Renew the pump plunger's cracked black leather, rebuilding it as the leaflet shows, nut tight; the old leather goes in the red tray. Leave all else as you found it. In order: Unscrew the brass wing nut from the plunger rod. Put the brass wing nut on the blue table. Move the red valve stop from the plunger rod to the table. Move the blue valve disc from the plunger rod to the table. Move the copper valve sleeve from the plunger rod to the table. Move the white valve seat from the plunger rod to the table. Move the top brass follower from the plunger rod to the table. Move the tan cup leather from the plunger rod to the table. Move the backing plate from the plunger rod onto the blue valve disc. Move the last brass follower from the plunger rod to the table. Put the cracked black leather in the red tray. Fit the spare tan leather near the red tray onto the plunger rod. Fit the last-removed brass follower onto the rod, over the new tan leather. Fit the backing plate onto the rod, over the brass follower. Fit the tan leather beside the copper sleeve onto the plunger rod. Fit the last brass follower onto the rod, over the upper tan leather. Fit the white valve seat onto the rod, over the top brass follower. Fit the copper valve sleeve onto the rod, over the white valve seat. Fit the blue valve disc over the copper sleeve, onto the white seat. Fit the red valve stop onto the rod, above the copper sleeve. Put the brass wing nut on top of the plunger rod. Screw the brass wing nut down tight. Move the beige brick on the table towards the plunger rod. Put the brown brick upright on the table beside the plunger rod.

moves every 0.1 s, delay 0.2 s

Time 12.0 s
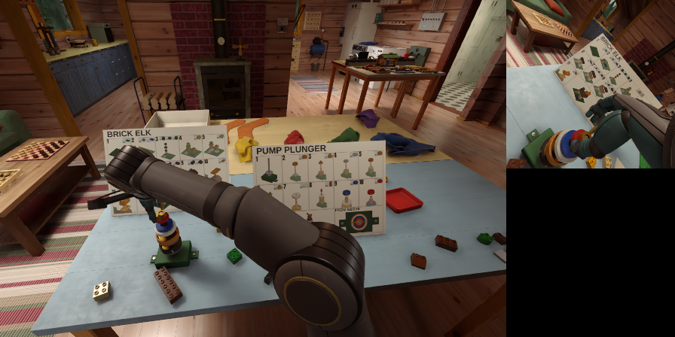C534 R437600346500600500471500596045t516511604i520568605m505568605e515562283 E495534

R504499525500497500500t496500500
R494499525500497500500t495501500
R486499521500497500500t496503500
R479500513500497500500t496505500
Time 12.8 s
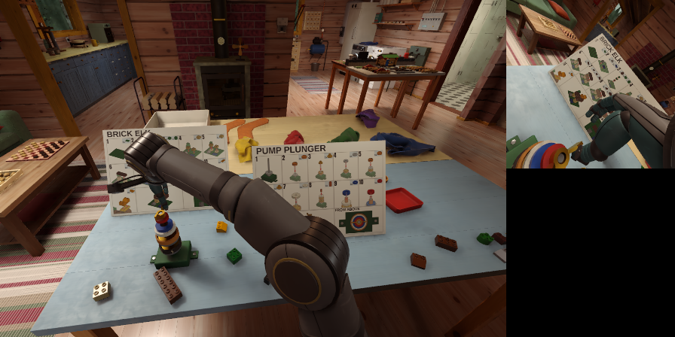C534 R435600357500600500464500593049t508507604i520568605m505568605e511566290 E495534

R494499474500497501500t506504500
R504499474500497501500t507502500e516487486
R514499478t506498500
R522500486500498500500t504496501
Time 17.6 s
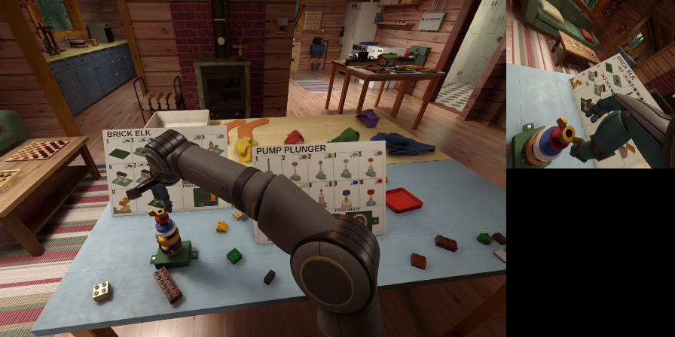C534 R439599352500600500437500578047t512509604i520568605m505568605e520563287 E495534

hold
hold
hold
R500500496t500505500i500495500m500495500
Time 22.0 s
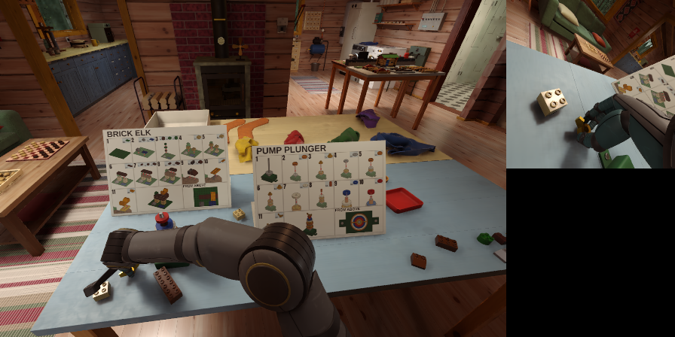C534 R413643332500600500432500573013t513526604i520550605m505552605e504571291 E495534

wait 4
R501498501
hold
hold
hold
Rt501505499i499497499m500497499
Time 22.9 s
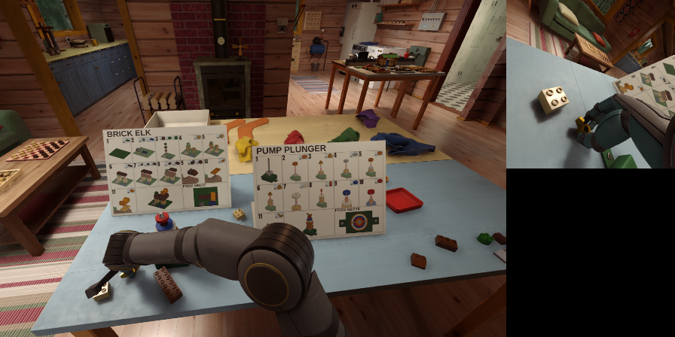C534 R413643332500600500432500573013t513526604i520550605m505552605e503571291 E495534

Rt500502500i500499500m500499500
Rt500499500i500501500m500501500
Rt500499500i500502500
Rt500498500i500502500m500502500
Rt500498500i500503500m500503500
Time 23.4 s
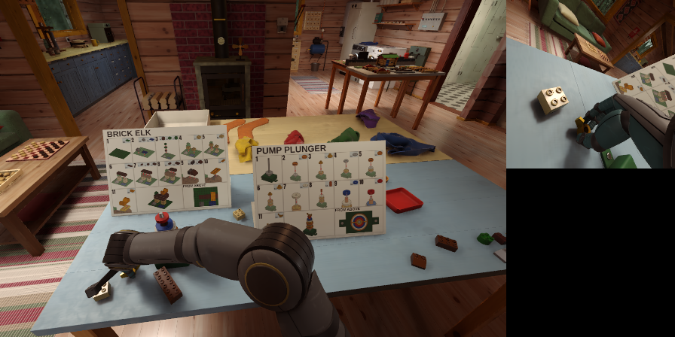C534 R413643332500600500432500573014t513524605i520551606m505552606e503571291 E495534

Rt500495500i500507500m500506500
Rt500494500i500509500m500508500
Rm500506500
hold
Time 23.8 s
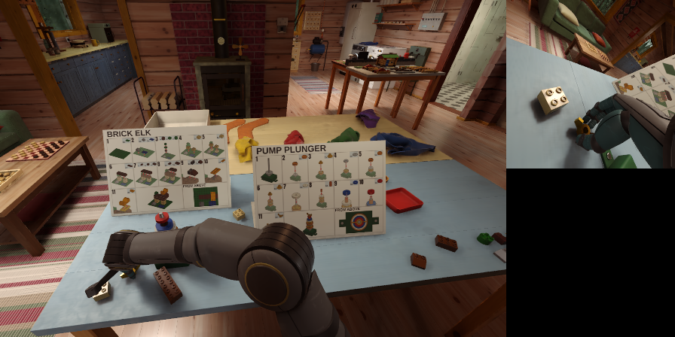C534 R413643332500600500432500573023t513521605i520556605m505557605e503571291 E495534

hold
hold
R501497500
R501489500
R501476500500499501500t500498500i500501500m500502500
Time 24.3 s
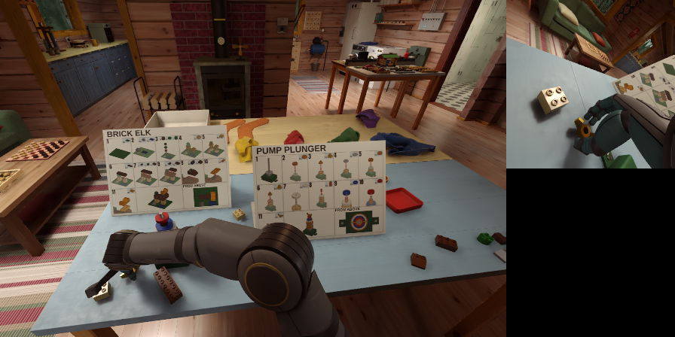C534 R413643332500600500432500573031t512517605i520562605m505562606e503571291 E495534

R503458501500495501500t500494500i500505500m500506500
R506443503500490500500
R511434506500486500500i500504500
R517431509500485500500
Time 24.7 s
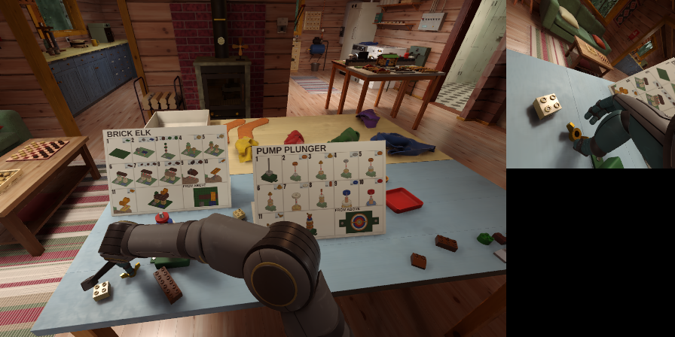C534 R413635332500600500430499571037t512514605i520564606m505565606e505570291 E495534

R525434512500484500500
R532437515499484500500
R539442519499484500500e528495506
R544449522500484500500e528497507
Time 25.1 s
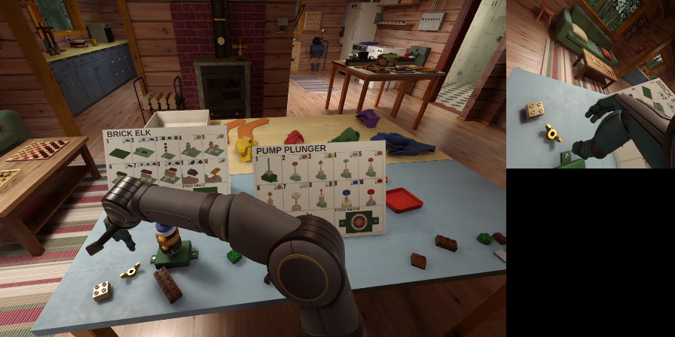C534 R420610336500600500418500557043t512512605i520567606m505568606e515566291 E495534

R546465523500485500500
R543482522500486500500
R531500515500489500500
R517511509500493500500
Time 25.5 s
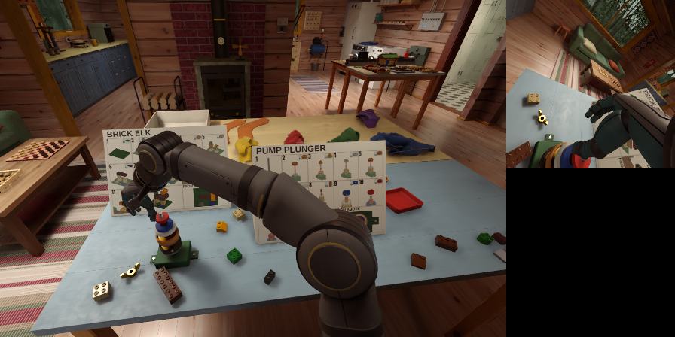C534 R432598342500600500410499543043t512512605i520567606m505568606e522565292 E495534

R507512503
hold
R501502500
hold
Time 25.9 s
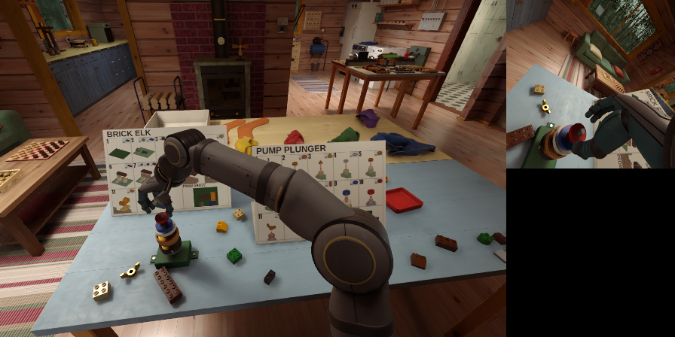C534 R438600345500600500407500536043t512512605i520567606m505568606e527565293 E495534

hold
R501505501
R501511501
R501512501
R501509500
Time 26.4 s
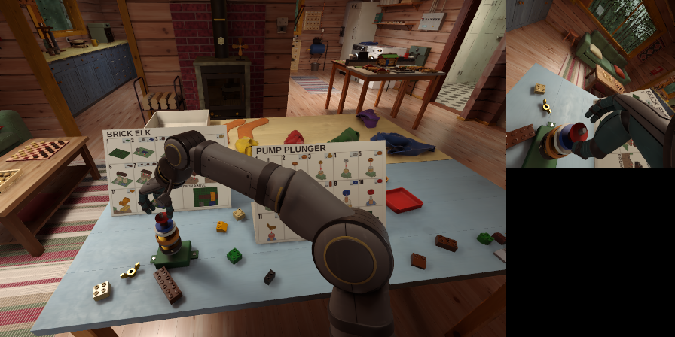C534 R438601345500600500407500536043t512512605i520567606m505568606e527565293 E495534

hold
hold
hold
Rt500504500i500497500m500497500
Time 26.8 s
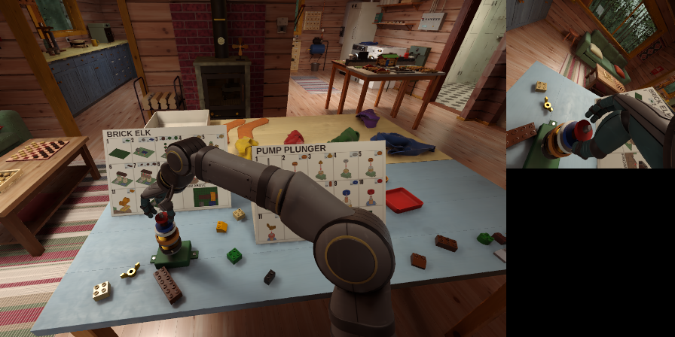C534 R438604345500600500407500536043t512512605i520567606m505568606e528565293 E495534

Rt500507500i500495500m500494500
Ri500495500
Rt500505500i500494500m500494500
Rt500505500i500494500m500494500
Rt500505500i500494500m500494500
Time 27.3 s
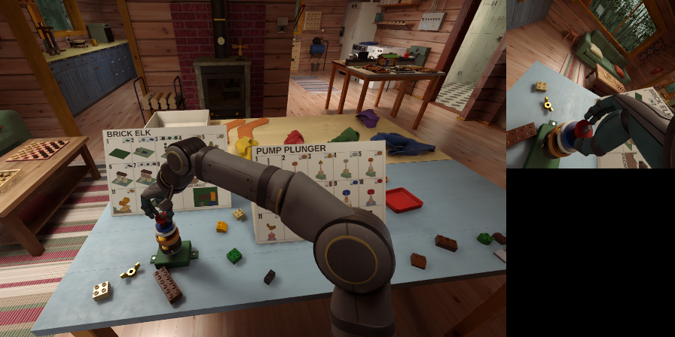C534 R438604345500600500407500536032t512517605i520562606m505562606e528565293 E495534

Rt500502500i500494500m500494500
Rt500503499i500498499m500498499
Rt501508498i499497499m500497498
Rt501513497i499496499m500496498
